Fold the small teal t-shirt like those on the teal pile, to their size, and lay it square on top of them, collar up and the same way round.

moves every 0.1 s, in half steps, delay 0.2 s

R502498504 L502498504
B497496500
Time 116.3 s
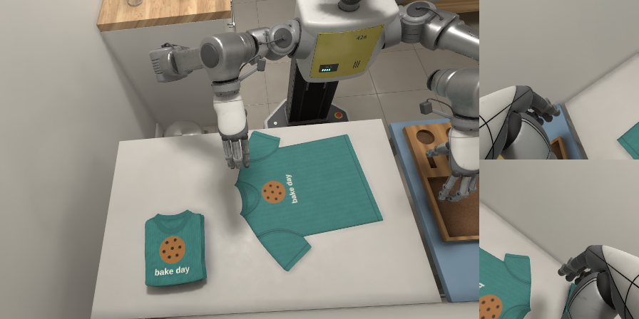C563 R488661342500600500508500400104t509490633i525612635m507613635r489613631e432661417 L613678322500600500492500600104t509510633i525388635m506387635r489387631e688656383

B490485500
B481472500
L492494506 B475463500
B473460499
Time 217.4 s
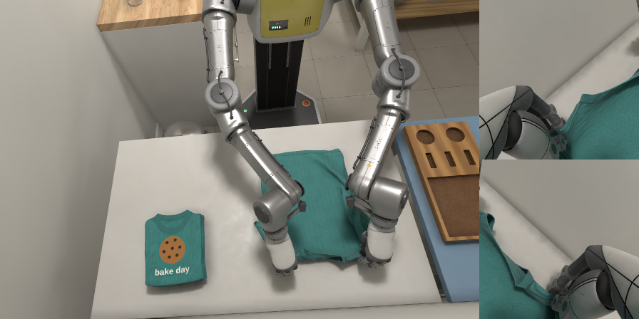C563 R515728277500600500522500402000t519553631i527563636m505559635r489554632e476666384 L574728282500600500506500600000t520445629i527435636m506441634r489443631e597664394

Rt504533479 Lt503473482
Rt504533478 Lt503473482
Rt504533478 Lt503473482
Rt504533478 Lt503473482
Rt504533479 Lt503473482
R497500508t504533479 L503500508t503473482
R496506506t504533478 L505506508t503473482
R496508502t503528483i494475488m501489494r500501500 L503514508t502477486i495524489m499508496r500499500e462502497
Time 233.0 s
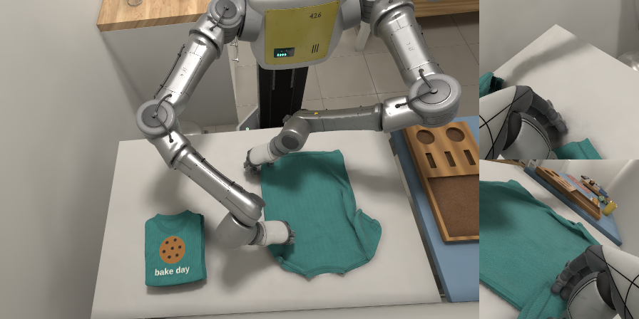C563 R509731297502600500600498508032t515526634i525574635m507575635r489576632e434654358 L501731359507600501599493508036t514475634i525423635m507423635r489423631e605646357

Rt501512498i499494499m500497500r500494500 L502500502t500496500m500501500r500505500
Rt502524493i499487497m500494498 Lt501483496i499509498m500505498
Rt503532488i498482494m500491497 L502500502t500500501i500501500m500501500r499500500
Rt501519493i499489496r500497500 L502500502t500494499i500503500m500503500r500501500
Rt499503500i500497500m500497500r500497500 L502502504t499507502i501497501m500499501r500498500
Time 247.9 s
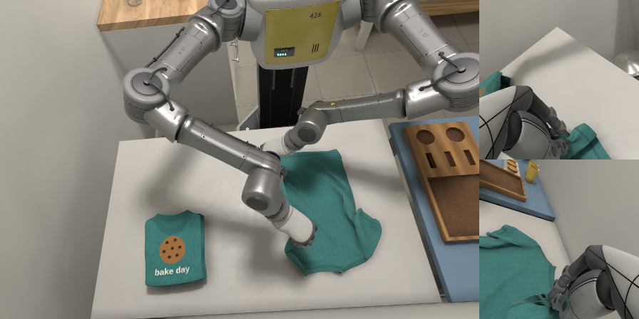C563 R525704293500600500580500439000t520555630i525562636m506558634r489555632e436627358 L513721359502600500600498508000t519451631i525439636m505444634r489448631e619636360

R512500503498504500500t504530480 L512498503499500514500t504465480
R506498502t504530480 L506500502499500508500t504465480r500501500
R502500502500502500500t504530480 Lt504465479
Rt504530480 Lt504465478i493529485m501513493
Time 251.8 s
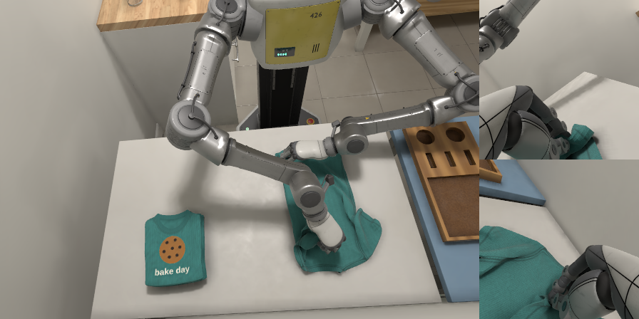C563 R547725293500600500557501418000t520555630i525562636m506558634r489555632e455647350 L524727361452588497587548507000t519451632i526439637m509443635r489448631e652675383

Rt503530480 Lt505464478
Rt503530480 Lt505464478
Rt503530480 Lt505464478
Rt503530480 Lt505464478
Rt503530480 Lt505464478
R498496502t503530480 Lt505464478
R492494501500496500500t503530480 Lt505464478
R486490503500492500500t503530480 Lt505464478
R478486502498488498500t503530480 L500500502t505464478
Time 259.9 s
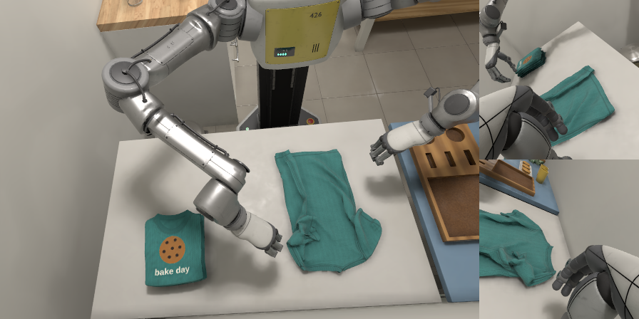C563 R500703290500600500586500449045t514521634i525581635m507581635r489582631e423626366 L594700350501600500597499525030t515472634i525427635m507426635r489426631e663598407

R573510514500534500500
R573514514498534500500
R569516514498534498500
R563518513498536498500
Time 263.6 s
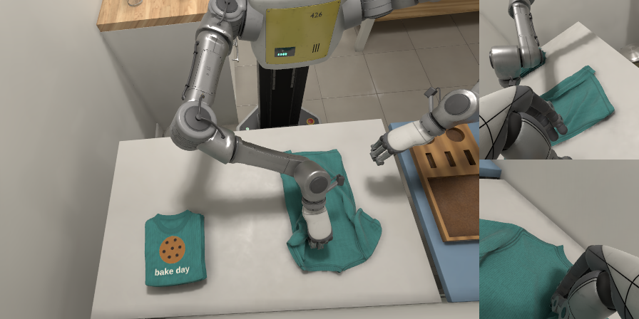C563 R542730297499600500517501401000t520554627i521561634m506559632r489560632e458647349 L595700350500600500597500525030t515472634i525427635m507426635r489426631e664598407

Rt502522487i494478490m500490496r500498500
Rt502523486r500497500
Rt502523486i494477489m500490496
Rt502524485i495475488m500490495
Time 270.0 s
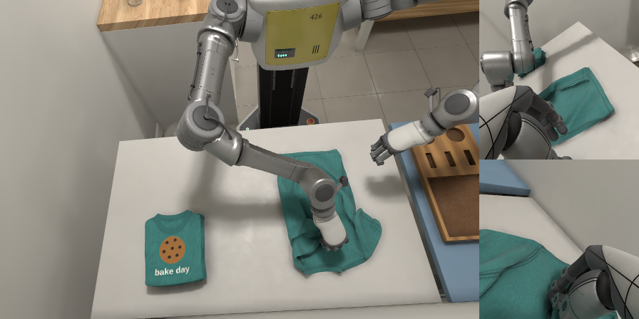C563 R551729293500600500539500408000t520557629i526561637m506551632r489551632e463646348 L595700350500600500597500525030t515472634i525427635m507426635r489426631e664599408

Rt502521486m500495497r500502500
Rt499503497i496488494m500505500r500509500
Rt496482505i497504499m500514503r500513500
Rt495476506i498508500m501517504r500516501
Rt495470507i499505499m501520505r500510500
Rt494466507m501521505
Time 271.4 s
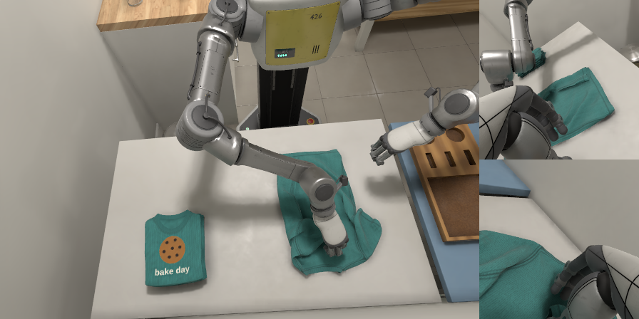C563 R551728294500600500539500408036t514525634i525576635m506577635r489577631e463646348 L595700350500600500597500525030t515472634i525427635m507426635r489426631e664599408

hold
R500494502 L498498500t499503500i500496500m500496500r500496500
R500490502 L498498496t499505500i500494500m500494500r500494500
R498486502 L501498492e505514492
R498484502 L501498488m500498500e507518491
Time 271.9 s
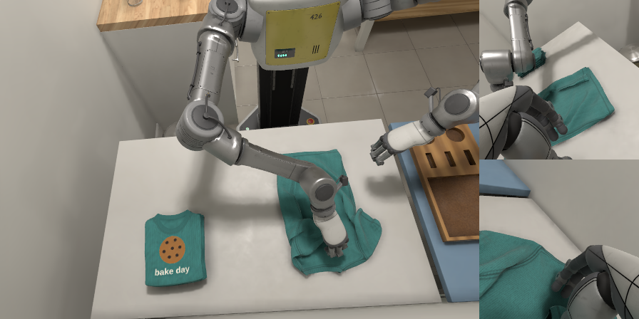C563 R551728294500600500539500408039t514523634i525578635m506578635r489579631e463645348 L595700350500600500597500525034t515474634i525424635m507424635r489424631e664599407

R498478502500498500500 L503498484e501518486
R498474504 L504498478e499516484
R496472504500496500500 L502498476e499520482
R496470504500496500500 L502500472500500502500e500524480
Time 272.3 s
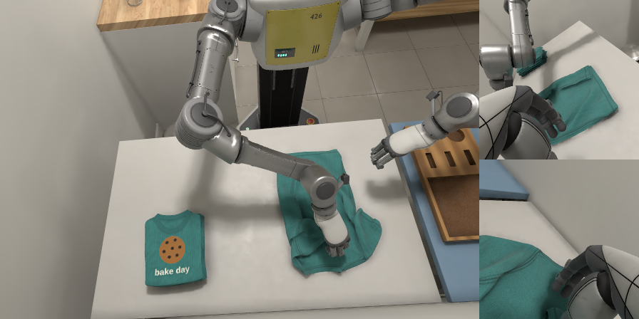C563 R551724294500600500539500408039t514523634i525578635m506578635r489579631e462642349 L595700346500600500597500525040t514477634i525421635m507421635r489420631e665602406

R492468505500494500500 L502500470e500526480
R487468509500490500500 L500500470500500500500e500528478
R475468516500484500500 L501502466e498530476
R460466525500478500500 L501502464e496530474
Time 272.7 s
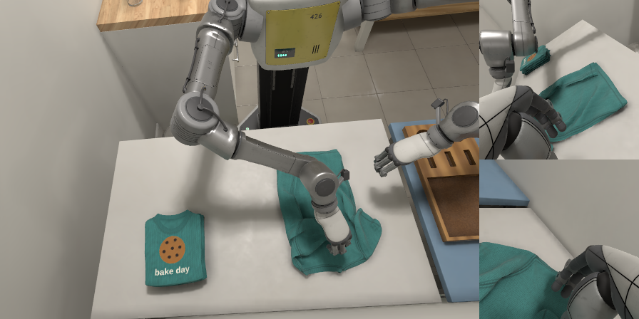C563 R550718294500600500543500410039t514523634i525578635m506578635r489579631e459637349 L596700340500600500597500525040t514477634i525421635m507421635r489420631e665607403

R445466532500472500500 L499502464500498500500e494530473
R437466539500466500500 L501504462e490526471
R432470545502464500500 L501506460498496500500
R432472547502464500500 L501506460
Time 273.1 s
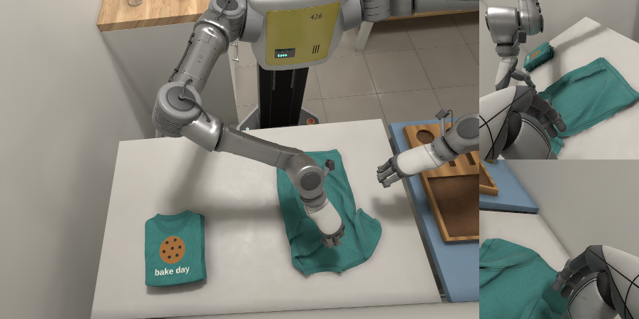C563 R541711300500600499559499419039t514523634i525578635m506578635r489579631e445630354 L597701331500600501597500526040t514477634i525421635m507421635r489420631e664612398

R436478549502464500500 L501506464500498500500
R442482549502466500500e457452535 L503506466500498500500
R448486550502470500500e465454533 L501506466498496500500
R454490550502474500500e469460532 L501508468
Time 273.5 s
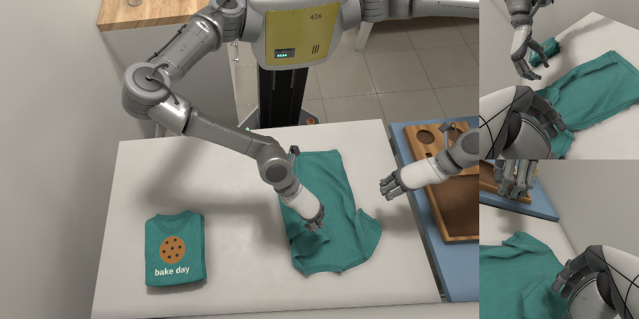C563 R527705310500600499579500438039t514523634i525578635m506578635r489579631e431620363 L598703322499600501596500528040t514477634i525421635m507421635r489420631e661615392

R456492553502474500500 L499508468500498498500
R457492555502474502500 L496508470500496498500
R459494561502476502500 L494510469498496500500
R461496565502476500500 L494510471
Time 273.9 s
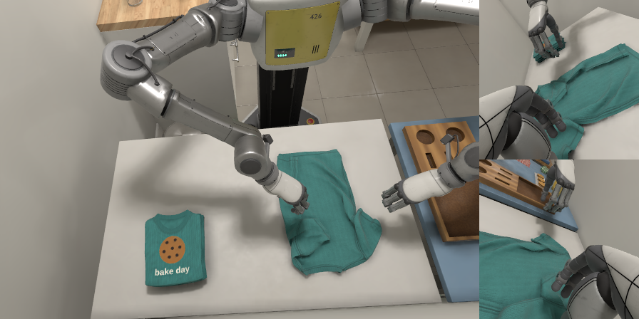C563 R517703321500600499590499456039t514523634i525578635m506578635r489579631e424612370 L598705315500600501595500530040t514477634i525421635m507421635r489420631e657618387

R463496563502476500500 L494510473498498500500
R467496562500478500500 L494510475498496500500
R474498554500482502500e480490522 L492508479
R478500544502486502500e487492517 L493506483500498500500
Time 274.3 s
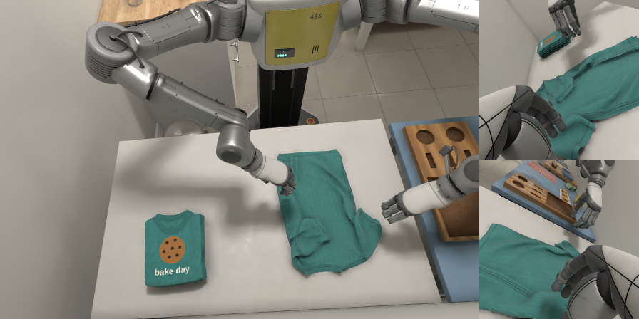C563 R509702334501600499596499472039t514523634i525578635m506578635r489579631e416609379 L596708308500600500595500532040t514477634i525421635m507421635r489420631e654622383

R485500533502490502500 L497504490
R492500523 L498504496
R497500514502498500500
hold
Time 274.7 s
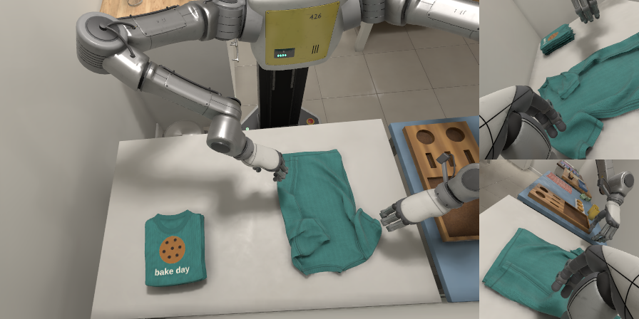C563 R505702342500600499598500482039t514523634i525578635m506578635r489579631e413608382 L595710304500600501594500533040t514477634i525421635m507421635r489420631e652623381

hold
hold
hold
hold
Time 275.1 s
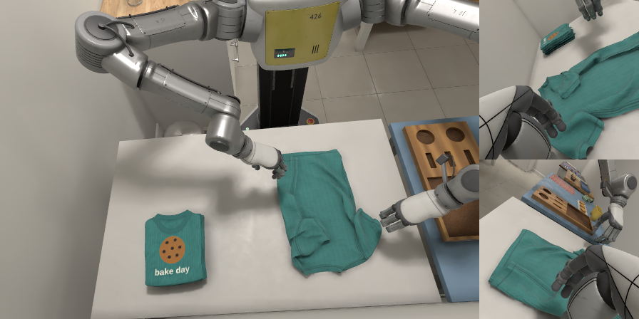C563 R504702343500600500598500482039t514523634i525578635m506578635r489579631e412608382 L595710304500600501594500533040t514477634i525421635m507421635r489420631e652623381

R502500504
hold
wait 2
R508498505 L500498500500496500500t500499500r500502500
R515498507500498500500 L498500500500490500500t500494499i500503500m500502500
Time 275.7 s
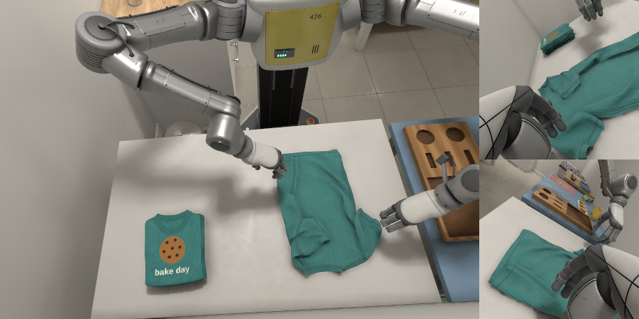C563 R505702343500600500598500482039t514523634i525578635m506578635r489579631e413608382 L595710304500600500594500533040t514477634i525421635m507421635r489420631e652623381

R525500510500496502500 L496504500498484500500t500499500i500501500r500501500
R535502513500494502500 L496508500498480500500t500497500i500501500r500501500
R547502518500492502500 L496510500500474500500t500502500
R555502520500492502500 L494512500500468500500t500501500i500501500
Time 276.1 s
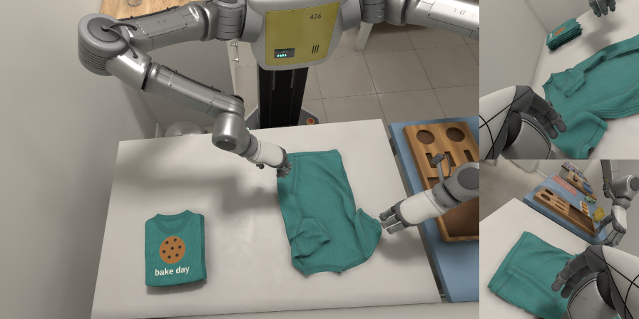C563 R510702345499600500599501485039t514523634i525578635m506578635r489579631e416608379 L595711303500600500590500543036t514474634i525422635m507423635r489422631e653622381

R561504521500492504500e554498458 L492512497500464498500
R563506519500490504500e560498457 L490512497500464498500
R561506519500490504500e560502459 L490514499498464500500
R561506519500492504500e557504462 L490514499498466500500
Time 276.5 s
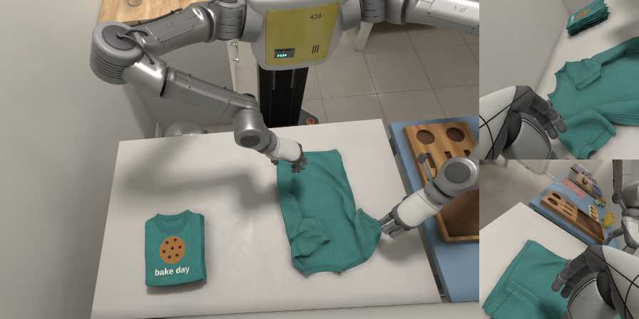C563 R521703348496600500599504491039t514523634i525578635m506578635r489579631e424607373 L593714303500600501578499563036t514475634i525423635m507423635r489422631e651619381

R561508517500492506500 L490514499500466500500
R559508515500492506500 L490514499500466500500
R557508515500492506500 L490512499498466498500
R557510515499492508500 L490512499498468498500
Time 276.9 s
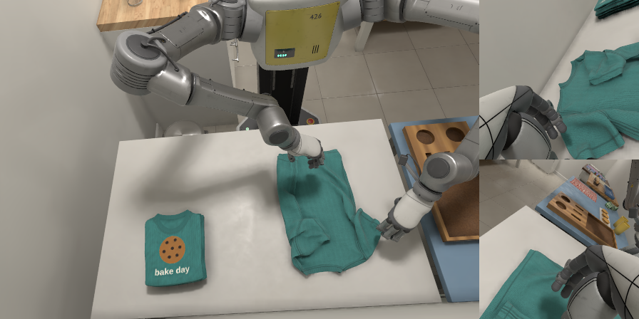C563 R536705351491600500600509498039t514523634i525578635m506578635r489579631e441608363 L591718302500600501556500583036t514475634i525423635m507423635r489423631e645613379

R555512512499494508500 L490512499498468500500
R555514510499494508500e578500478 L490512499498468500500e467494483
R551514510499494510500 L492512501498470500500e477502486
R549514510499494510500 L494514504498474500500e477508484
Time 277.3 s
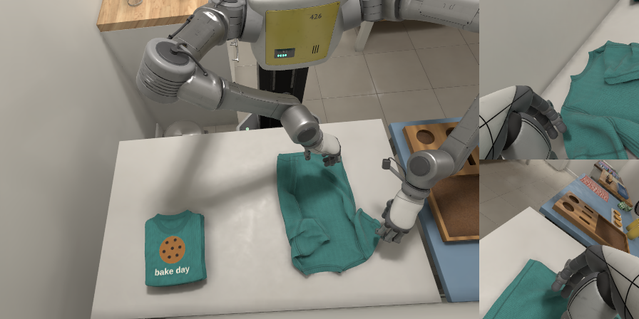C563 R548708354484599500599516503039t514523634i525578635m506578635r489579631e457608357 L589721301499600499533501594036t514475634i525423635m507423635r489423631e636609375

R541514509497494510500 L492510501498478500500e483510487
R530510506497496508500 L492508501498482498500e487510489
R520506506500498504500 L494506504500488498500e491510491
R512504503500498502500 L494500502500492500500
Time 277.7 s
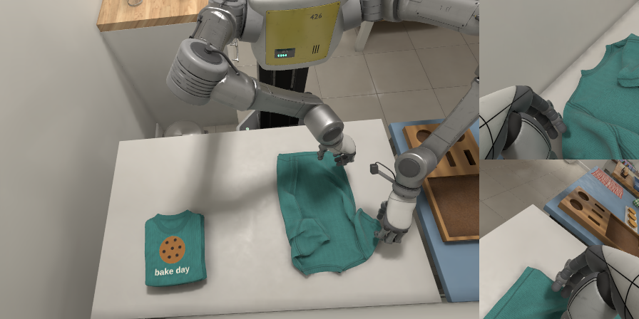C563 R557712355476597498597524507039t514523634i525578635m506578635r489579631e472607355 L588724301500600499516501599036t514475634i525423635m507423635r489423631e633610373

R506502502 L496498502
hold
hold
hold
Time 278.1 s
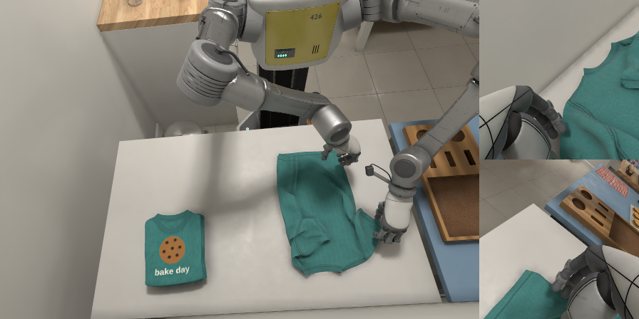C563 R559712355475597498597525508039t514523634i525578635m506578635r489579631e474608355 L588724301500600499513501599036t514475634i525423635m507423635r489423631e633610373

hold
hold
R496498502 L498498502
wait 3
L496504502498498500500
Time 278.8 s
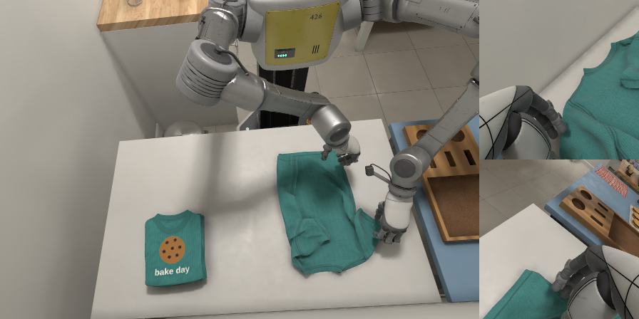C563 R559712355475597498597525508039t514523634i525578635m506578635r489579631e474608355 L588724301500600499513501599036t514475634i525423635m507423635r489423631e633610373

L496512502e505524492
L496516502498498500500e509530493
L496516502498496500500e507528493
L496514504e507528493
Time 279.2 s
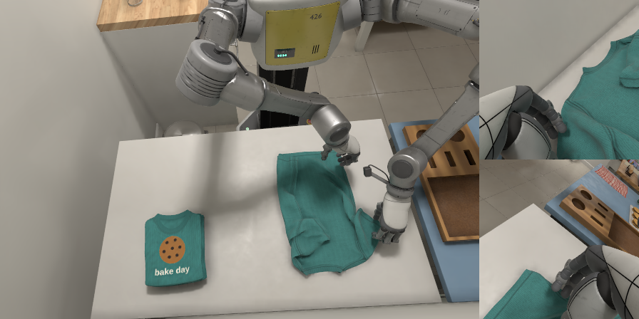C563 R559712355475597498597525508039t514523634i525578635m506578635r489579631e474608355 L587727301500600498511502599036t514475634i525423635m507423635r489423631e634614372

L496512504500498500500e506526495
L498508502e500520494
L498502502e498510496
Le500506498
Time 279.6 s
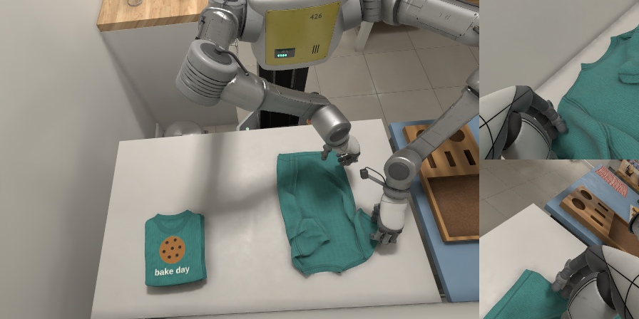C563 R559712355475597498597525508039t514523634i525578635m506578635r489579631e474608355 L587730301500600498509502600036t514475634i525423635m507423635r489423631e636618371

hold
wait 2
L498500502
hold
L498500502
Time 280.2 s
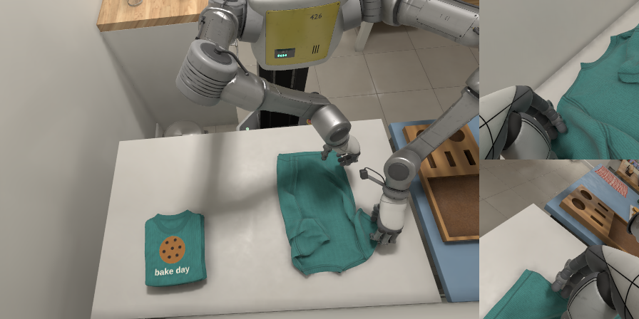C563 R559712355475597498597525508039t514523634i525578635m506578635r489579631e474608355 L587730301500600497509503600036t514475634i525423635m507423635r489423631e636618371

L500502502
hold
hold
L498500502
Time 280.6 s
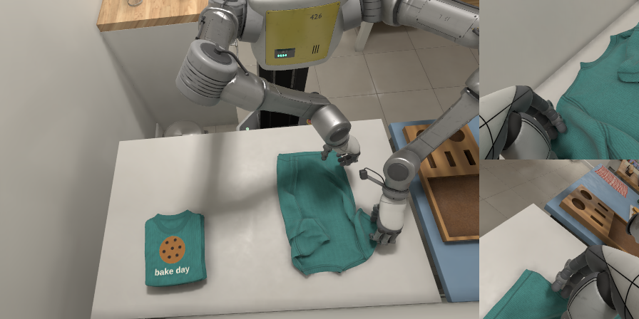C563 R559712355475597498597525508039t514523634i525578635m506578635r489579631e474608355 L587731301500600497509503600036t514475634i525423635m507423635r489423631e636619371

L498502502
hold
L498500502
L498500502
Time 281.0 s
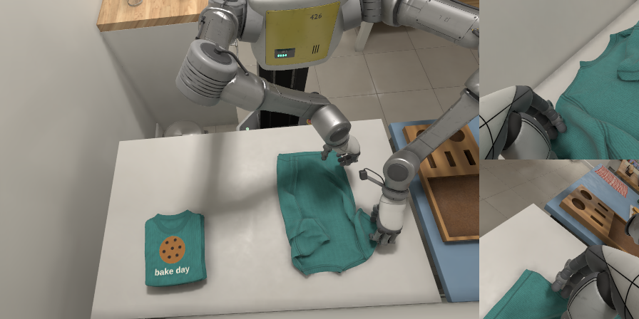C563 R559712355475597498597525508039t514523634i525578635m506578635r489579631e474608355 L587731301500600497509503600036t514475634i525423635m507423635r489423631e636619371

L498502502t500499500i500501500m500502500r500501500
Lt500495499i500503499r500504500
L500502502t501481496i499510498m500505499r500506500
Lt503469490i498517496m500509497
Lt502474491i499515496m500509497r500504500
L498500502t500491497i500507498m500506499r500504500
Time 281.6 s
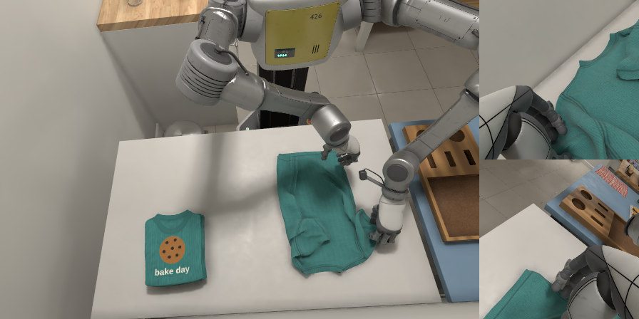C563 R559712355475597498597525508039t514523634i525578635m506578635r489579631e474608355 L587732301500600498510503600010t518457630i524434633m507429634r489428631e636620371

L498500502t498501502i500502500m500502501r500505500
Lt498505503i500500501m500500501r500504500
L498502502t498506503m500500501r500504500
Lt498506502i500499501r500503500
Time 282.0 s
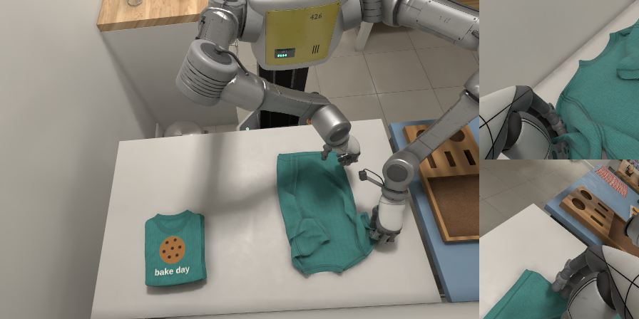C563 R559712355475597498597525508039t514523634i525578635m506578635r489579631e474608355 L587732301500600497509503600004t518455630i524436633m507434633r489433631e636620371

Lt498505501m500500501r500503500
L500504502t499505501i501497501
Lt499504501m500499501
Lt499505501i501496501m500498501r500498500
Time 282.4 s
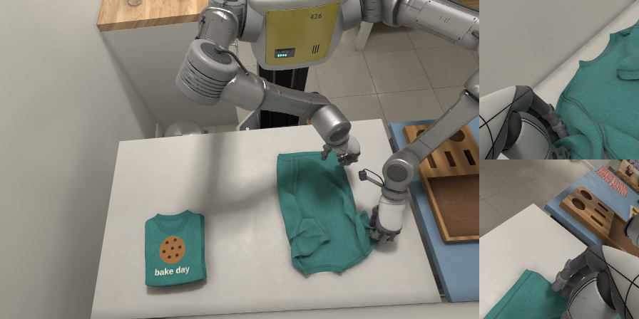C563 R559712355475597498597525508039t514523634i525578635m506578635r489579631e474608355 L586732301500600497509503600010t517461632i524436634m507434634r489437631e636620371

Lt498507502i500494502m500496502r500493500
Lt498509502i500493502m500494502r500491500
L500504504t498509502i500493502
Lt499508501i501493501m500495501
L500504502t499507501i501494501m500496501
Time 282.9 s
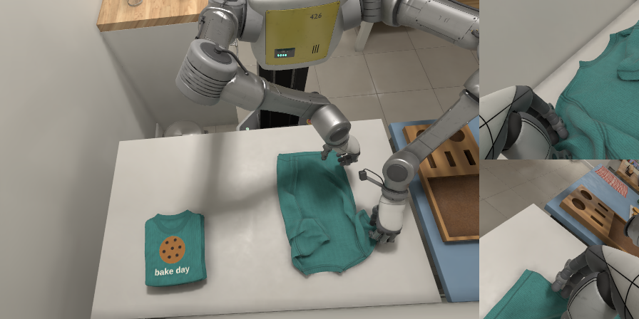C563 R559712355475597498597525508039t514523634i525578635m506578635r489579631e474608355 L586732301500600497510503600019t516466634i524432635m506431635r489429631e636620371

Lt499507501m500496500
Lt500501501i500500501m500501500r500501500
Lt500495499i500503499r500505500
Lt502482495i499510497m500506498r500506500
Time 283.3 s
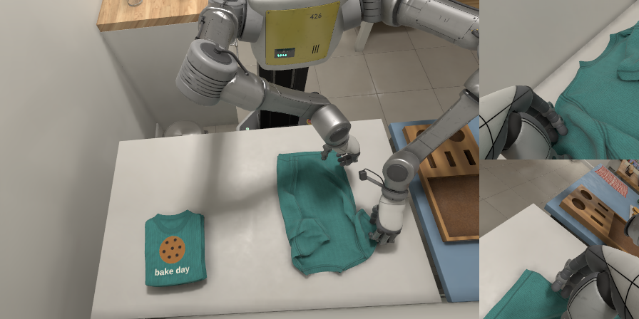C563 R559712355475597498597525508039t514523634i525578635m506578635r489579631e474608355 L586731301500600497509503600026t515470634i525428636m506427635r489428631e636620371

L500504504t503470489i498516494m500509497
Lt503470487i498517494m500509497
Lt502474486i498516493m500509497r500502500
R498498504 L500500502t502476488i498516494
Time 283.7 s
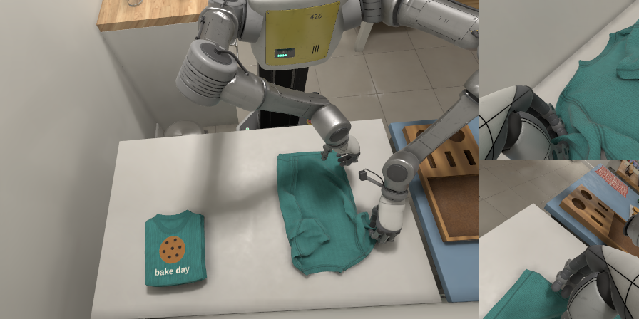C563 R559712355475597498597525508039t514523634i525578635m506578635r489579631e474608355 L586732301500600497510503600001t518453630i524437633m507435633r489434631e636620371

Lt502479490i498515495r500503500
L500502502t501483493i499513496m499505499r500503500
Lt500489496i499510497m499504500r500503500
Lt500490497r500503500
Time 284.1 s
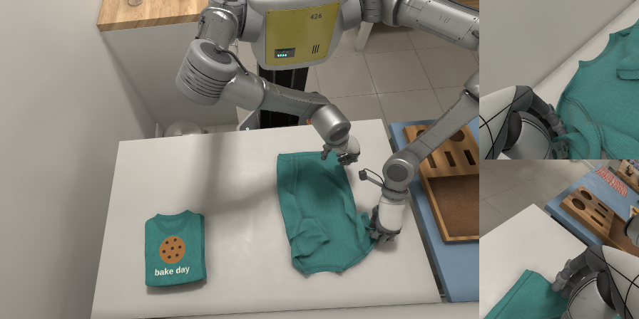C563 R559712355475597498597525508039t514523634i525578635m506578635r489579631e474608355 L587732301500600497510503600000t518453630i524437634m507437633r489437631e637620371

Lt500490496i499509497
Lt501486494i499512496m500505498
Lt502475487i498519493m500509497r500501500
Lt503470483i497521491m500511496
Lt504468481i497522490m500511495
L500504502t504467481i498524489m499511495r500501500
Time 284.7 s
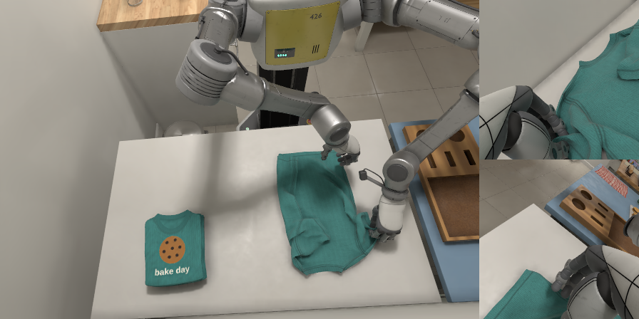C563 R559712355475597498597525508039t514523634i525578635m506578635r489579631e474608355 L586732301499600497510503599000t518453631i523437635m506439634r489440631e637620371

L500502502500498498500t504468481
Lt504468481r500501500
L498504502t504468481i497526488m500511495r500502500
Lt504468481
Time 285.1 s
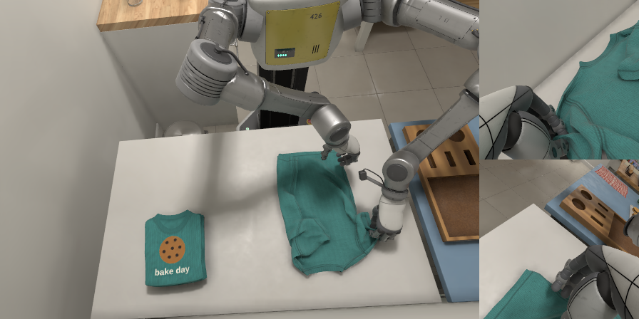C563 R559712355475597498597525508039t514523634i525578635m506578635r489579631e474608355 L587732301500600497509503600000t519451630i525437635m506439634r489441631e636620371

Lt504468481
Lt504468481m500511495
Lt504468481
Lt504468481
Lt504468481i498527488
L504502500502500502500t504468481
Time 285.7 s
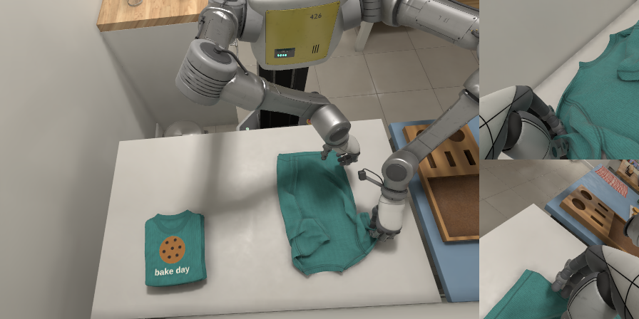C563 R559712355475597498597525508039t514523634i525578635m506578635r489579631e474608355 L586731301500600497509503600000t519451631i523436635m507440634r489443631e636620371

L510498499504500504500t504468480m499512494r500501500e516512505
L514492497504500506500t504467480e523512510
L515484493503502508500t504467480e523506512
L513472491503502510500t504467480e519498512
